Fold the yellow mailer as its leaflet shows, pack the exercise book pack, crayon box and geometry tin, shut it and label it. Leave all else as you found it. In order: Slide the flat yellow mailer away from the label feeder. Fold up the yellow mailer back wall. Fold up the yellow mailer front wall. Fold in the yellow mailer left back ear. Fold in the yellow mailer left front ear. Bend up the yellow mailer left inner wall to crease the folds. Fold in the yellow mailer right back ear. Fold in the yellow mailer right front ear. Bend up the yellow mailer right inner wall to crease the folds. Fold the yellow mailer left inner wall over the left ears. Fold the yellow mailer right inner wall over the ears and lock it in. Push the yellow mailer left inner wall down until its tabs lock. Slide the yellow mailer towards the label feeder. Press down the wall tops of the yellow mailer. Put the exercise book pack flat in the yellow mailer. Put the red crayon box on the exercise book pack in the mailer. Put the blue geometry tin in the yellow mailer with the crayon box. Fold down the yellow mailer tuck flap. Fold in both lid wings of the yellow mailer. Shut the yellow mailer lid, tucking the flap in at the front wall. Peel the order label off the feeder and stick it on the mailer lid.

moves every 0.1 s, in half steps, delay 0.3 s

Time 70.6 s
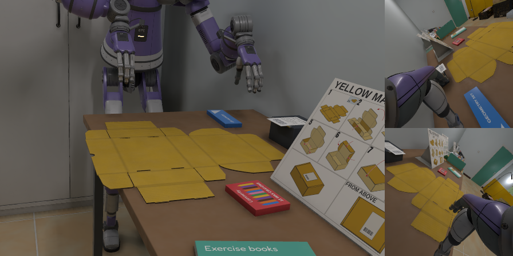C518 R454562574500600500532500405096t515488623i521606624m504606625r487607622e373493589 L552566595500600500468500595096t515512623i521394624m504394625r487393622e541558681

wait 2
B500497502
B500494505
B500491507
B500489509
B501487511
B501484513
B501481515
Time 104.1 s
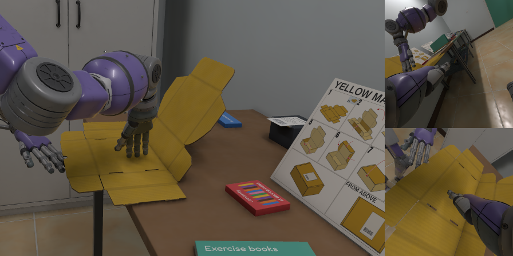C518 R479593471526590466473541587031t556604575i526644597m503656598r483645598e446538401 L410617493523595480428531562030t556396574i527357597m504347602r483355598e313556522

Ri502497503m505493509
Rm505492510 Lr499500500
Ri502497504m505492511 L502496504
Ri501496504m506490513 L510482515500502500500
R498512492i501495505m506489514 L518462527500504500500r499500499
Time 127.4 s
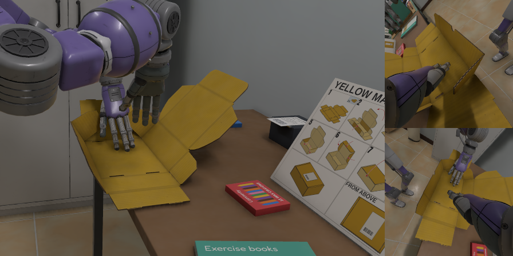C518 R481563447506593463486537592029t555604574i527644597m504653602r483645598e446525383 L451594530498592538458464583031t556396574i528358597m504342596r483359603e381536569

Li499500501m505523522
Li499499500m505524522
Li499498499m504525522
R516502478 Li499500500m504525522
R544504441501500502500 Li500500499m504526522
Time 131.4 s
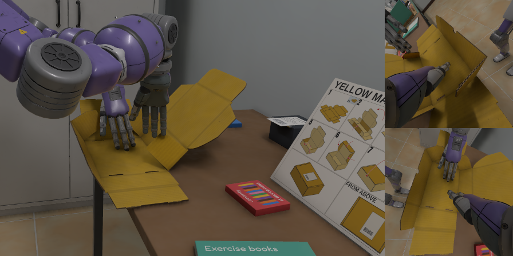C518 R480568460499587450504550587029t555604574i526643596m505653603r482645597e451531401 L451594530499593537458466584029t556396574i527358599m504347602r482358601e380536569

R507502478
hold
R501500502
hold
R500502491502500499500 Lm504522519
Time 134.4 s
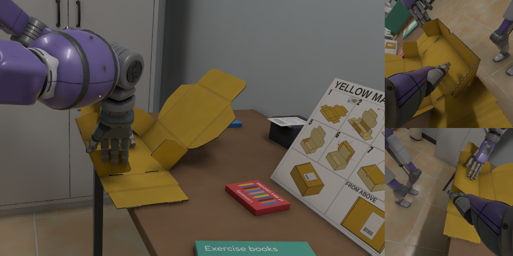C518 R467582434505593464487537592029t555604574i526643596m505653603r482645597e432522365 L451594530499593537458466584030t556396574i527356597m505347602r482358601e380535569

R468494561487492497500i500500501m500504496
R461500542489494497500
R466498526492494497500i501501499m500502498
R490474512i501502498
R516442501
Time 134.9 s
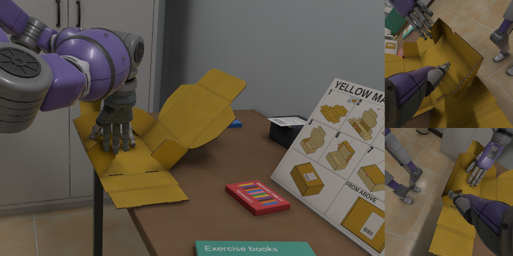C518 R464579450510588454482547586028t555604574i526642599m504653603r482645597e441531383 L451594530499593537458466584030t556396574i527356597m505347602r482358601e380535569

R536422486i502502498
R540418477i501501498
R528450484i500499500 Lm503519516
R511482495
Ri499499500
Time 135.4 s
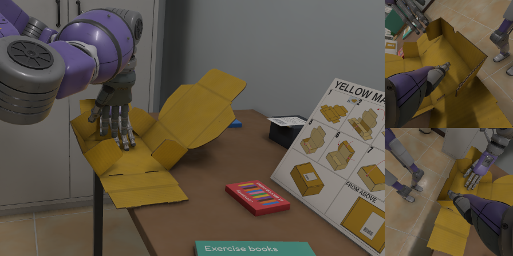C518 R465567450512587452481549585030t555604574i527645596m504654602r482645597e445529386 L451594530499593537458466584030t556396574i527356597m504347602r482358601e380535569

Ri500499500
Ri500499500 Lr500501500
Ri501504495 Lr500497496
R506504490501500502500
R520516447511500503500
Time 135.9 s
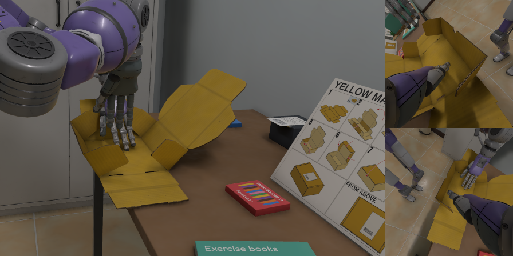C518 R467562449511587452481550585027t555604574i526639603m504654602r482645597e447526385 L451594530499593537458466584030t556396574i527356597m504347602r482358601e380535569

R534530404519500506500i500504495
R538540382523498506500
R537548380526498507500
R531558390528498506500
R527570394530498507500i500499500
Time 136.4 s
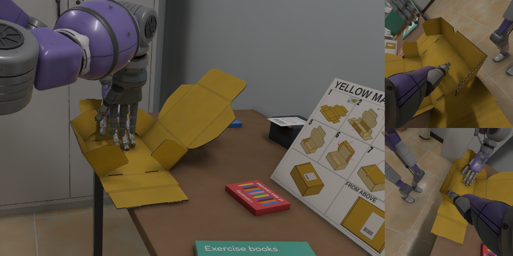C518 R472567436509591460480541589028t555604574i527640601m504654602r482645597e441523375 L451594530499593537458466584030t556396574i527356597m504347602r483358601e380535569

R521582400530498507500i500503496
R514592408530498507500
R503602422530498507500e485528501
R498612438530496505500
R505614466524488494500i500499500
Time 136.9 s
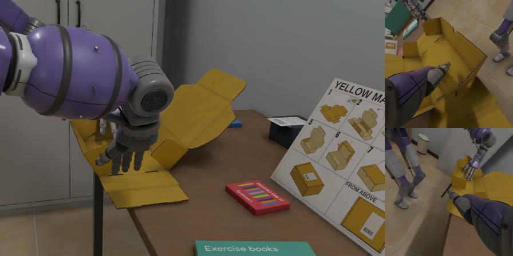C518 R478584409503599485476515596028t555604574i526639602m504654602r482645597e426513357 L451594530499593537458466584030t556396574i527356597m504347602r483358601e380535569

R510602502517482485500i501503496
R495564543509486487500
R480514566
R481464550 Lm503519517
R494436528
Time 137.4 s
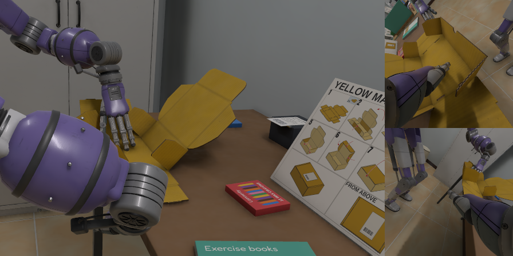C518 R478611401506599508468494595028t555604575i526640602m504654602r482645597e425527364 L451594530499593537458466584030t556396574i527356597m504347602r483358601e380535569

R515442517i500499500r501500500
R528456524499502503500i500503496 Lm503519517
R526452538497506513500
R516438553494508519500
R509428567493506513500e528484511
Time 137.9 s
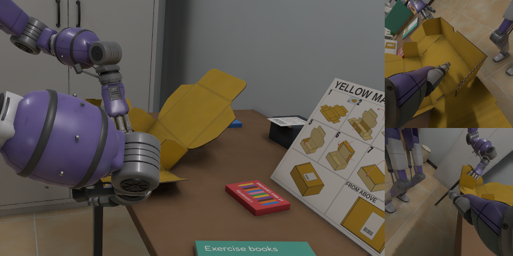C518 R476602410508599508467495594028t555604575i527640601m505653602r482645597e423524361 L451594530499593537458466584030t556396574i527356597m504347602r483358601e380535569

R506426578i500499500
R500430583495502498500i500503496m499501498
R494442584493500499500m499502497
R502450580493496499500
R511448566495494498500m499502498
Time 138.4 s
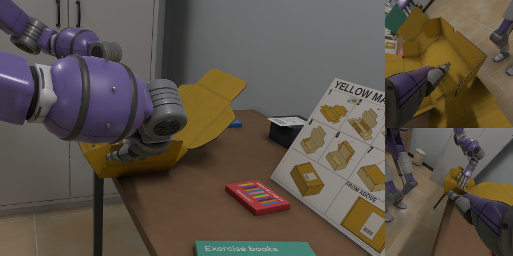C518 R480584426499600503471497596026t555604575i526639602m505652604r483645598e430522364 L451594530499593537458466584030t556396574i527356597m504346602r483358601e380535569

R510424524492500497500i500499500m499502498
R502406477489506497500i501502497m499502498
R493408438489512497500i501503496m499502497
R489430425492516497500m500503497
R492462450496512500500m501500500
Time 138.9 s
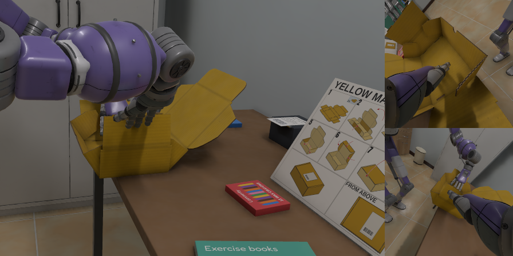C518 R481568439502600495471505595027t555604574i526639602m504652603r483645598e438522370 L451594530499593537458466584030t556396574i527356597m505346602r483358601e380535569

R497488481 Lm503520517
hold
Ri500503496m500500501
hold
hold
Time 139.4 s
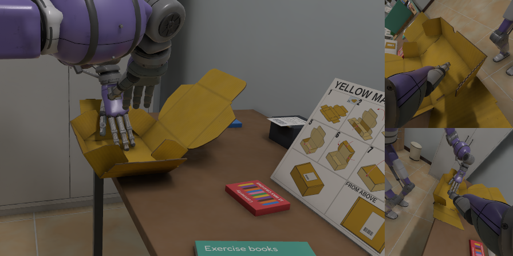C518 R479555427503599490479510597028t555604574i527640601m504654601r483645598e433510360 L451594530499593537458466584030t556396574i527356597m504347602r483358601e380536569

Rt504497501i500501499m500498501
Rt520478513i498492507m500492507r500497503
Rt521449531i496480516m500482514r501489511
Rt496423544i496471520m500469518r503480516 Lm503519517
Rt451411537i497476513m500468515r504471518
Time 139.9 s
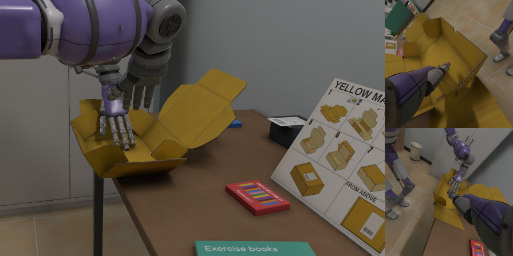C518 R479555427502599490479510597029t558602576i526640601m504652603r483645598e433510360 L451594530499593537458466584030t556396574i527356597m504347602r483358601e380536569

Rt446435519m500473508r503474513
Rt458462502r502483507
Rt482484497
Rt491498499i500501500m500498500
R511508526502496504500t496507500i500496500m500493500r500494500 Lm504519517
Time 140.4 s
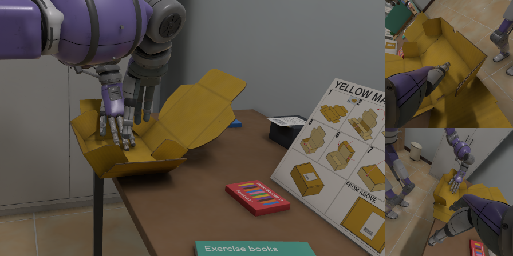C518 R479555427502599490479510597094t528498626i521603625m504610625r487611620e433510360 L451594530499593537458466584030t556396574i527356597m504347602r483358601e380536569

R523518562503492510500t498513501i500490500m500488500r500488500
R532524589505488513500t500512501i500489500m500488500r500488500e562556587
R535526599505486515500i500490499m500488500r500488500e564548600 Lm504519516
R534526597505486513500t500504500i500489500m500488500r500488500
R533526595505486513500t500500498i500488500m499488500r500488500
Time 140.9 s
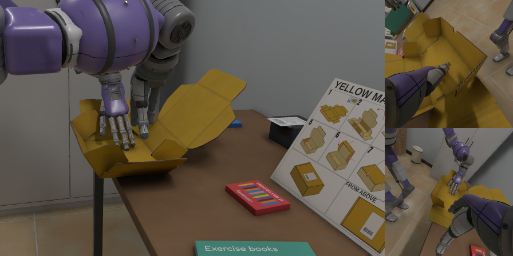C518 R482558435498600492475508596083t515498624i521594626m504598625r488598622e437515366 L451594530499593537458466584030t556396574i527356597m504347602r483358601e380536569

R533526595505486513500t500501498i500495500m499490500r500490500
R534526597505488513500t500507499i500496500m500495500r500495500
R533526595505488513500t500511500m500497500r500497500
R534526597505488513500t500505500i500496500m500498500r500495500
R522536574503490510500t501515499i500488499m500493499r500494500 Lm503519517
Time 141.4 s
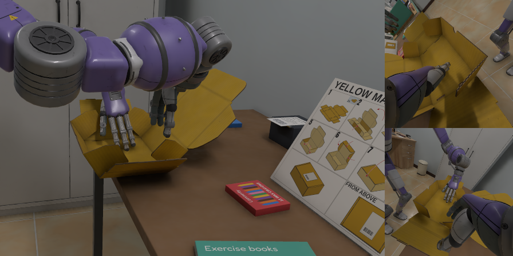C518 R490564460485599495462499592060t515505625i521580625m504580625r488580622e452524393 L451594530499593537458466584030t556396574i527356597m505347602r483358601e380535569

R504546534t500503500i500495500m500495500
R493556504t500506500i500495500m500495500r500495500
R491554496t499503500i500498500m500496500r500495500
R493540499i500495500m500496500r500495500
R498520501t500504500i500496500m500496500r500495500
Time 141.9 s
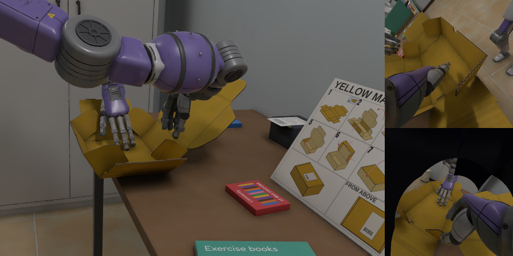C518 R494573477477597496455493589038t516519624i521571625m504573625r488573622e458523421 L451594530499593537458466584030t556396574i527356597m505346601r483358601e380535569

Rt500504500i500496500m500496500r500495500
Rt500504500i500495500m500496500r500495500
Rt500504500m500496500r500495500
Rt500504500i500495500m500496500r500495500
Rt500504500i500495500m500496500r500495500
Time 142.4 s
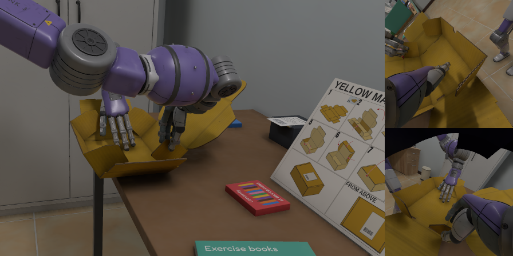C518 R493580476478597497455493589026t515525624i521565625m504567625r488565622e457526421 L451594530499593537458466584030t556396574i527356597m504347602r483358601e380535569

Rt500505500i500495500m500496500r500495500
Rt500505500i500495500m500496500r500495500
Rt500505500i500495500m500496500r500494500
Rt500505500i500495500m500496500r500494500
Rt500505500i500495500m500495500
